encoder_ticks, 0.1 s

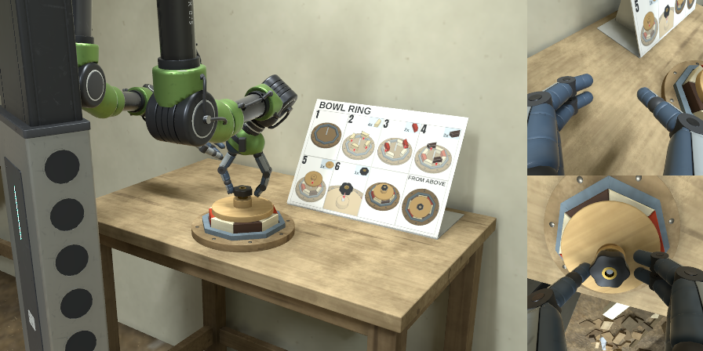R joints -25 -7 100 39 -106 75, 333 -28 109, -1 0 -100, 73 -69 -1, 49, tips 0 -36 146, 12 29 147, -12 30 146. L joints 37 -18 97 59 -105 4, 401 219 132, 71 -41 -57, -50 -87 0, 52, tips 0 35 145, 12 -34 147, -12 -34 146. Torso joints 807. Base. Camera -436 -1231 600, 54 79 -31, 83 -56 0
1762,1972,3182,2490,840,2903,49,0,-36,146,12,29,147,-12,30,146,2472,1842,3157,2719,853,2092,52,0,35,145,12,-34,147,-12,-34,146,807,0,0,2048

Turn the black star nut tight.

1753,1956,3198,2489,850,2913,30,0,-28,144,12,30,146,-12,30,146,2472,1841,3158,2719,853,2092,52,0,35,145,12,-34,147,-12,-34,147,807,0,0,2048
